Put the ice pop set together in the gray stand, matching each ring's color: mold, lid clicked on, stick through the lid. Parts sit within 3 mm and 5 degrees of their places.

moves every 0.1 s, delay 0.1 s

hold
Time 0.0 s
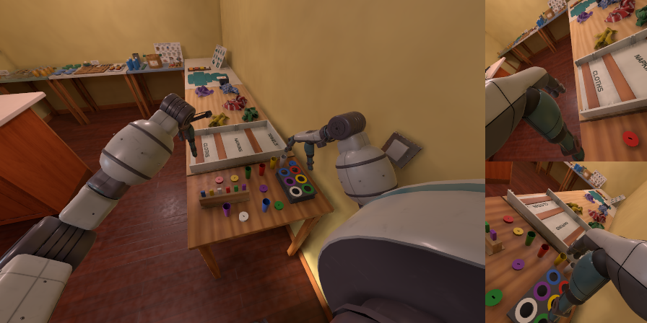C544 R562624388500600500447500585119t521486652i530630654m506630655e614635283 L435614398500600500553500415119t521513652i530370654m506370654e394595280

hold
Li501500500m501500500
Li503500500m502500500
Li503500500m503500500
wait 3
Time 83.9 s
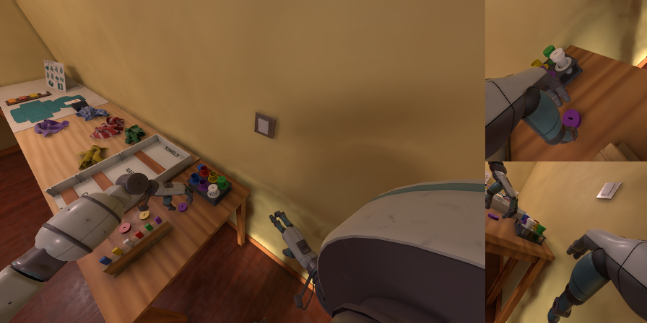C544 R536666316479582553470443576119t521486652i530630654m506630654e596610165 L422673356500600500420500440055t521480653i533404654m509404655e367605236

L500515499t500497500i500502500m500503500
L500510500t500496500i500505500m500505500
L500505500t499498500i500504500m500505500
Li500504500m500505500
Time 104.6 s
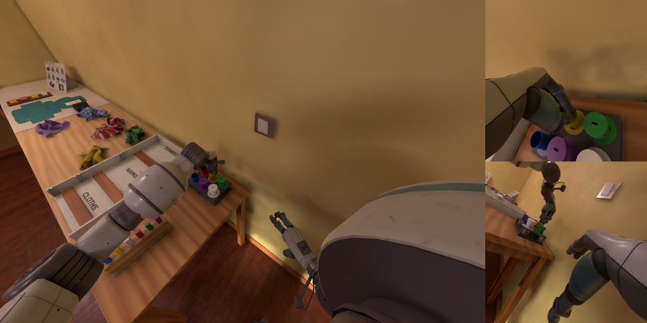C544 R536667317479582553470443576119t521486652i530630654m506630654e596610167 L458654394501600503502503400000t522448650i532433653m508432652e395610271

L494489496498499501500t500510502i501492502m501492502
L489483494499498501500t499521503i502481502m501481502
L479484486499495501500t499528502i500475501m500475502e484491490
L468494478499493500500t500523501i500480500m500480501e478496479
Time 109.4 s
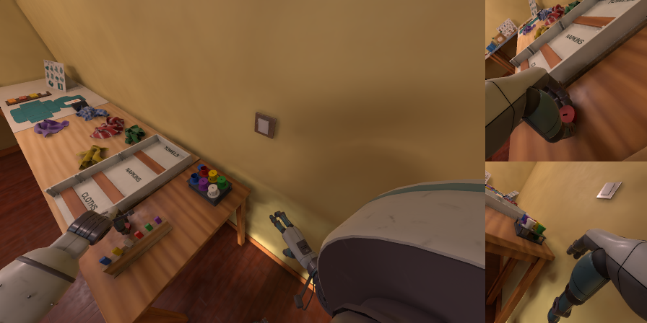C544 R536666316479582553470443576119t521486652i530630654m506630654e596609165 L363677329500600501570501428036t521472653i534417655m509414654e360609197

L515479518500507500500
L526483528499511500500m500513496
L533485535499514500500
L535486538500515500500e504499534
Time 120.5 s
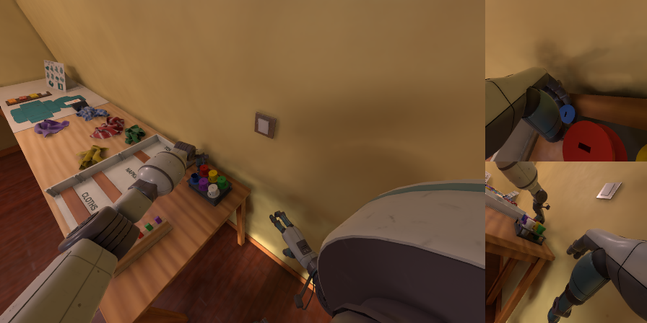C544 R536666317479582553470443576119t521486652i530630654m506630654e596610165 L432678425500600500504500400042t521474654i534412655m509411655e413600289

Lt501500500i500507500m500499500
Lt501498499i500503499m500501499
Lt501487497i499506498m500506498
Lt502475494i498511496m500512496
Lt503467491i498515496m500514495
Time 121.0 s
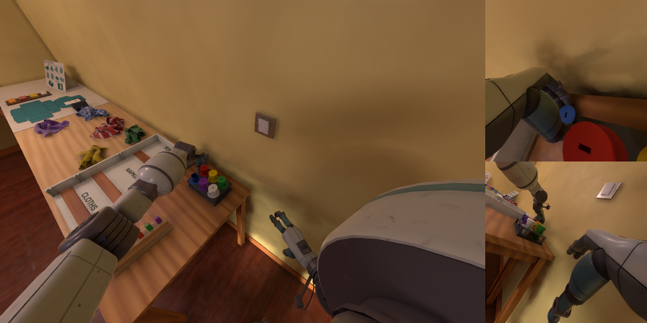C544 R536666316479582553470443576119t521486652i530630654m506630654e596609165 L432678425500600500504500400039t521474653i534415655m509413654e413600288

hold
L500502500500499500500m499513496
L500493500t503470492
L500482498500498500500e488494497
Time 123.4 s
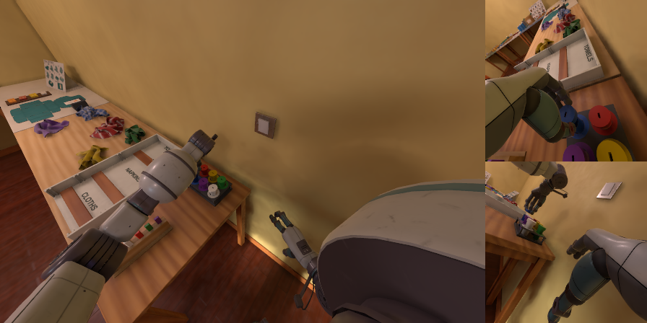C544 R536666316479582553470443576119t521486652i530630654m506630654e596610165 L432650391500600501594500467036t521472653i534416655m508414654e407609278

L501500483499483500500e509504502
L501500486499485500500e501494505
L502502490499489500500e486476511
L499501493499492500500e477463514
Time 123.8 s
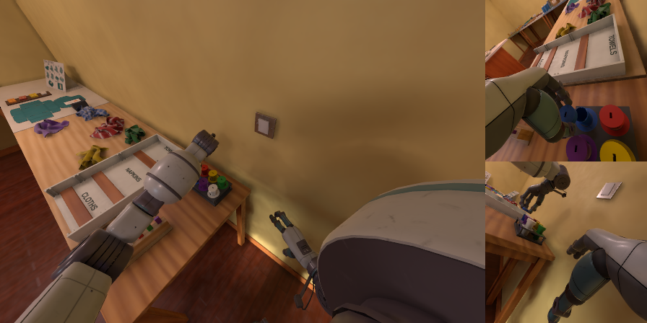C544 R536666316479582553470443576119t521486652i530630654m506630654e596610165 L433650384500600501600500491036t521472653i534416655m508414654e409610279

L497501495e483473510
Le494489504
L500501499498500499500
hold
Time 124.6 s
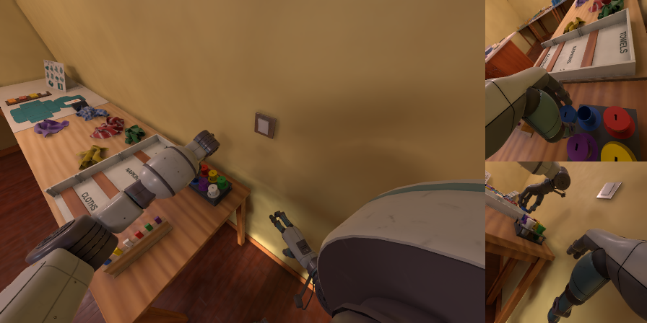C544 R536667317479582553470443576119t521486652i530630654m506630654e596610165 L433651383499600504600501498036t521472653i534416655m508414654e402600282

L502510506520501500500
L500510503520500499500e487515479
L500507503517500499500e489512483
L500504506503500500500e500501500
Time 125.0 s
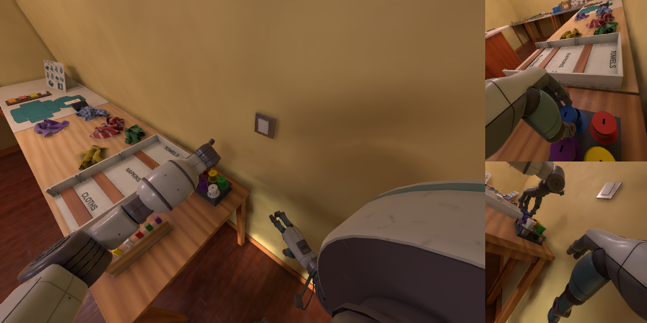C544 R536667316479582553470443576119t521486652i530630654m506630654e596610165 L433655387499595531600502498036t521472653i534416655m508414654e398607274

L501502509489500500500
L501499511482500500500
L501502508480500501500
L500503506481500501500
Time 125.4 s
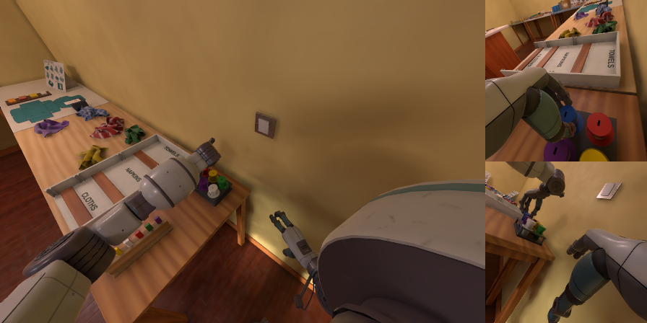C544 R536666316479582553470443576119t521486652i530630654m506630654e596610165 L433656390499597523600501498036t521472653i534416655m508414654e402604279

L500504504483500501500
L500503502489500500500
L500501501496500500500
hold
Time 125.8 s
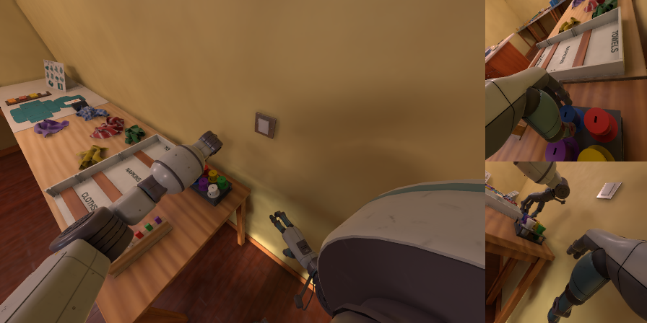C544 R536666316479582553470443576119t521486652i530630654m506630654e596610165 L433657391499600499600501497036t521472653i534416655m508414654e411599288

hold
L500501500500502500500
L500501500500503500500t502478495i498511497m500511496
Lt501492499i499504499m500504499
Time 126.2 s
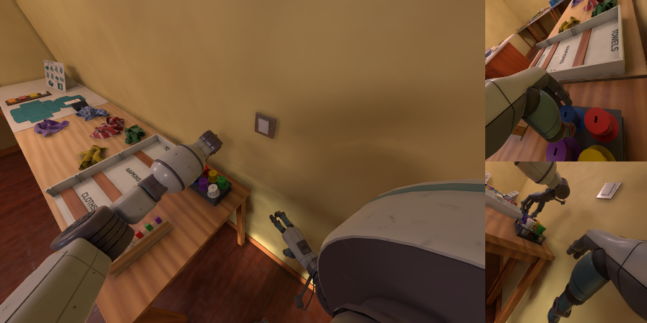C544 R536666316479582553470443576119t521486652i530630654m506630654e596609165 L433657391499600499600501496036t521472653i534416655m508414654e411599288

Lt500501500i500499500m500499500
hold
Li500499500m500499500
Lt500500499m500499500
Lt500502500i500497500m500497500
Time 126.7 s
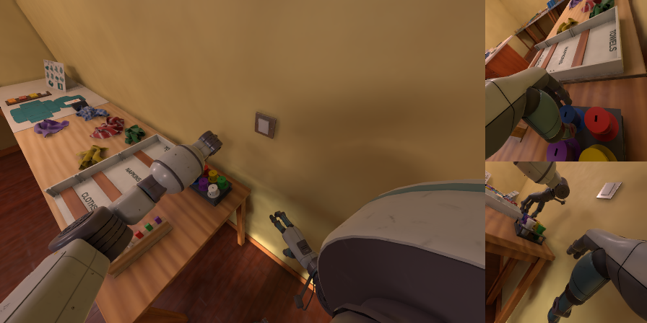C544 R536666316479582553470443576119t521486652i530630654m506630654e596609165 L433657391499600499600501495041t521474653i534414655m508412654e410599287

Lt500504500i500496500m500496500
Lm500497500
Lt500501500i500497500m500499500
L500499500t500499500
L500492500501500499500t501498500i499499500
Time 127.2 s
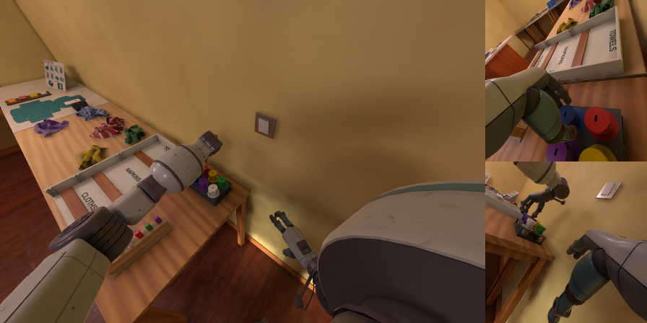C544 R536666316479582553470443576119t521486652i530630654m506630654e596609165 L433657391499600499600501495048t521477653i534409655m508408654e410599287

L500485500i499503500m501502500e493493500
L501487499t501495500i499506500m501505500
L503494499t500492500i500509500m500508500
L504500499t500490500i500510500m500510500
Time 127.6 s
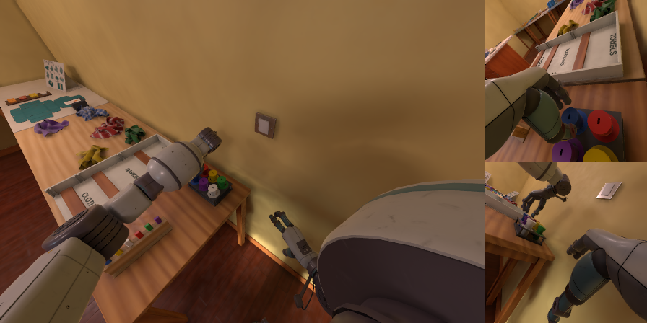C544 R536666317479582553470443576119t521486652i530630654m506630654e596610165 L434652391500600500600500495041t522473653i533413655m509412654e408597288

Lt500490500i500511500m500511500
Lt500491501i500506500m500506500
Lt500491501i500506500m500505500
Lt500497500i500504500m500505500
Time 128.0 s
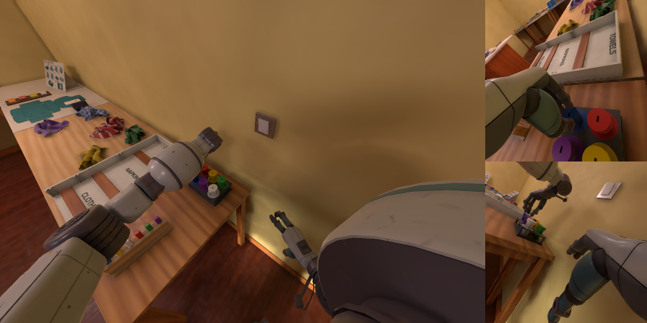C544 R536666316479582553470443576119t521486652i530630654m506630654e596609165 L435652390500600500600500495018t522462653i534424655m509423655e409597288

Lt500496500
Lt500496499i500503499m500502499
L500501500t500490497i499505498m500503498
L500505500t500499500i500500499m500501500
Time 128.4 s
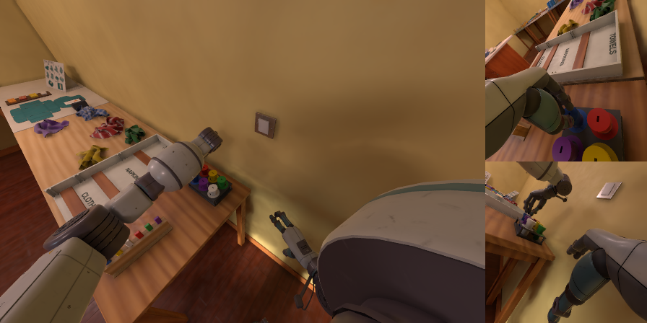C544 R536666316479582553470443576119t521486652i530630654m506630654e596609165 L435652390500600500600500495008t522456653i534428654m509427654e409597288

L500509500i500498501m500500501
L501513500
L501518499t500504501
L502523499m500498501
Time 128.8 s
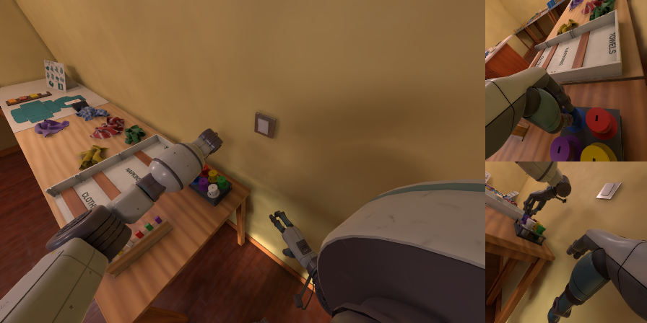C544 R536666317479582553470443576119t521486652i530630654m506630654e596610166 L434654392499600500600501495003t522453652i533430654m509429654e409598288

L502528499t499506501i501496501
L501529499
L501529499t499507502i502496502m500498502
Lt499506502i501496502
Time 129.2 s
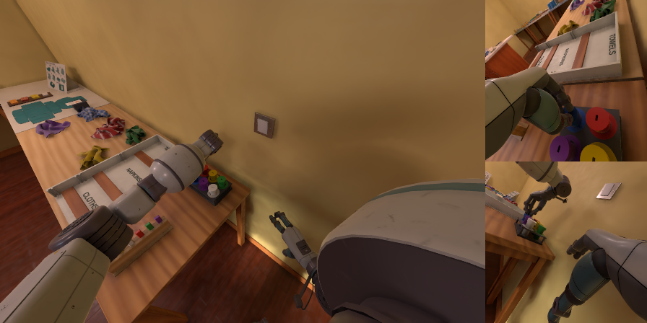C544 R536667317479582553470443576119t521486652i530630654m506630654e596610167 L434654393499600502600501495003t522453652i533430653m509428653e410599290

Lt500498500i501500500m500501500
L501527500t501491498i500503499m500504499
L501513500t501490497i499504499m500505498e498502499
L500498499m500503499e494497499
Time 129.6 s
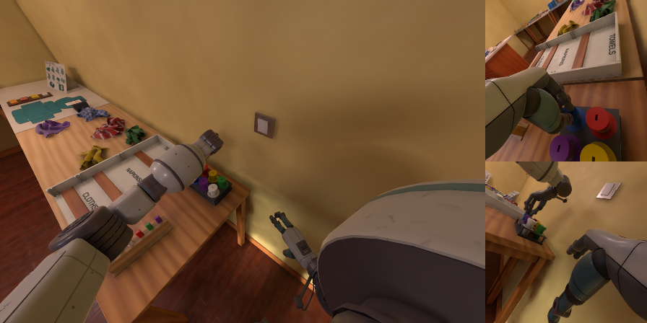C544 R536667317479582553470443576119t521486652i530630654m506630654e596609167 L435654392499600502600501495000t522450651i534429653m509431653e410599289

L497489495t500504500i500496501m500495501e490496496
L493483488t499520503i501484502m500483503e485495491
L487480475500500499500t499529503i501481501m500476502e471490486
L482483464t499525502i500481501m500481501e457480482
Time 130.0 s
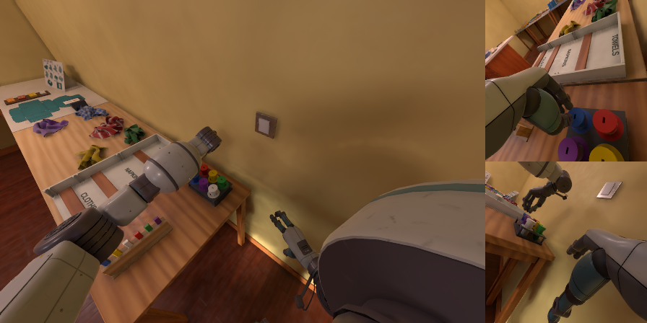C544 R536666316479582553470443576119t521486652i530630654m506630654e597609164 L433649386499600500600501495015t522457652i533422655m509421654e405597285

L476486458i500489500e449470479
L474485457e448463479
L476487459e454463479
L479489462e462466481
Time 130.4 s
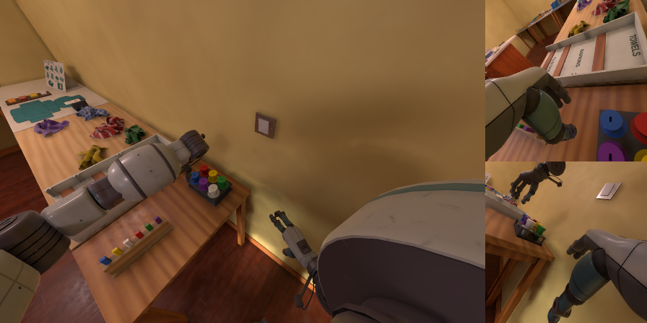C544 R536666316479582553470443576119t521486652i530630654m506630654e597609165 L424642369499600502600501495049t521477653i534407655m509407655e385586277

L485490471e472469487
L490495480498499499500e482475492
L494499491e492486497
L498500498
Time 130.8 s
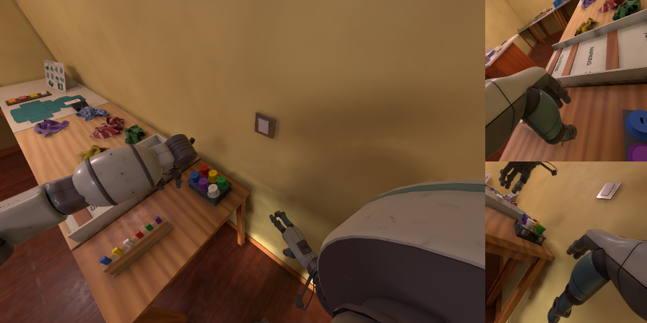C544 R536666317479582554470442576119t521486652i530630654m506630654e597610165 L418638359500600501600500495050t521477653i534407655m509407655e372574271

L500503499
hold
hold
hold
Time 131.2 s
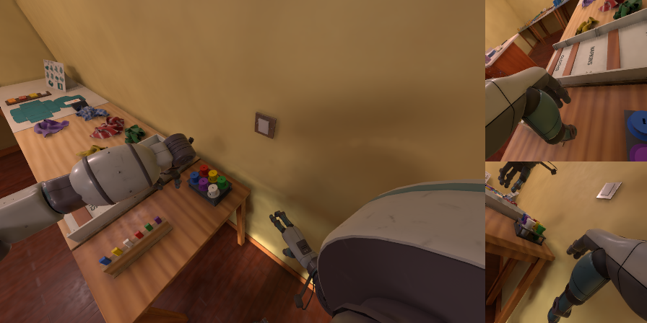C544 R536666317479582553470443576119t521486652i530630654m506630654e596610165 L417638358500600500600500495050t521477653i534407655m509407655e371572271

Lt500501500i500498500m500501500
Lt500509502i498489502m499512494
Lt500522502i494476502m498528476
Lt500530500i493474500m499535453
Lt501527497i491476496m501524448
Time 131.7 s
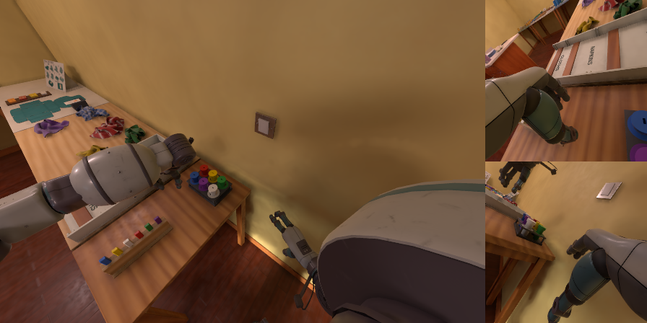C544 R536666316479582553470443576119t521486652i530630654m506630654e596610165 L417638358500600500600500495059t521487655i531394657m508421646e371572271

Li493487496m501509467
Lt500507498m501501487
Lm500501496
hold
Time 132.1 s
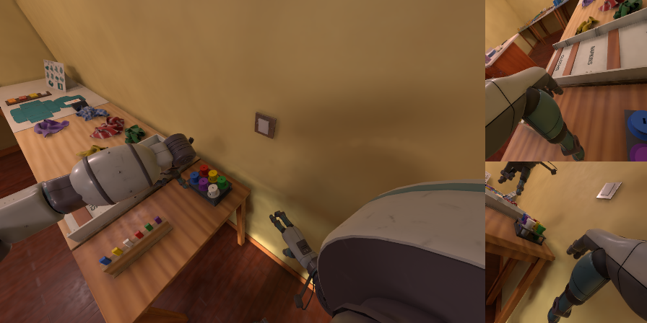C544 R536666316479582553470443576119t521486652i530630654m506630654e596610165 L417638358500600500600500495085t522513652i522371653m508445596e371572271

L498502496500502500500e496495498
L495503489500505500500m500500499e489485493
L491505480500508500500e481475487
L487506473500511500500e476471480
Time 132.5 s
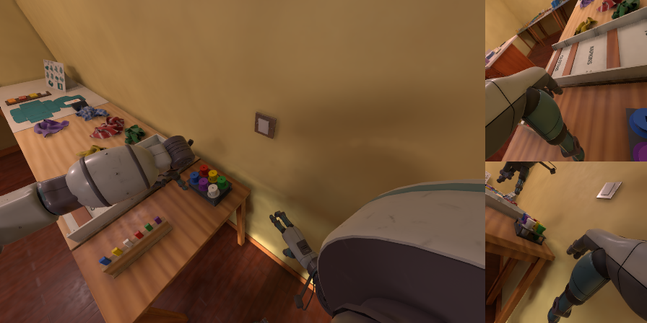C544 R536666316479582553470443576119t521486652i530630654m506630654e596609165 L417639356500600500600500492085t521514652i522371653m508446593e369569269

L484509466499513500500e473480470
L482509463500514499500e472489462
L482511462500515499500e472494457
L482510462499516499500e473495454
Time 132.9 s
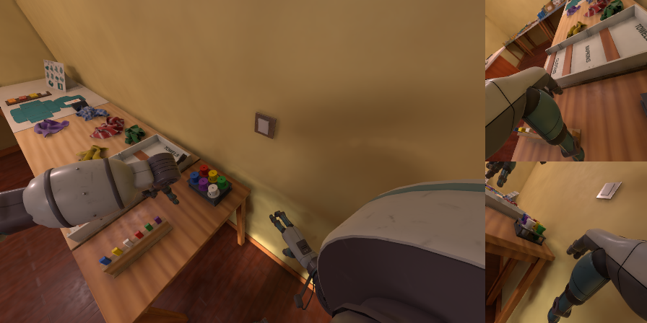C544 R536666316479582553470443576119t521486652i530630654m506630654e597610165 L410642343499600500596501474085t521514652i521371653m508446593e358560257

L483508464499515499500e476500452
L485509466500513499500e480503453
L488508472500511500500t500492501i500503501
L490505480500508500500t500488502i500506502
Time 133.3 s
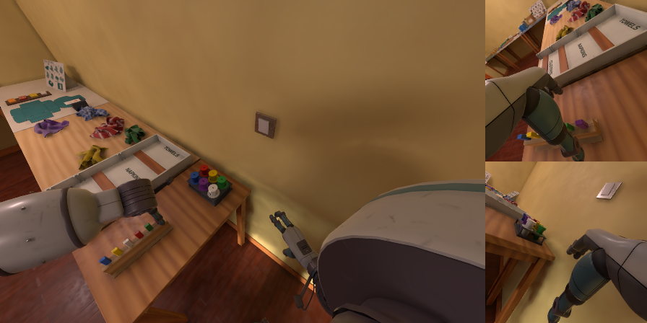C544 R536666316479582553470443576119t521486652i530630654m506630654e597609165 L403646327500600500588500453085t521514652i521371653m508446593e348560237

L494504489500505499500t500487501i500509502
L498502496t500488500i500511501
Lt500490500i500511500
Lt500490500i500509500
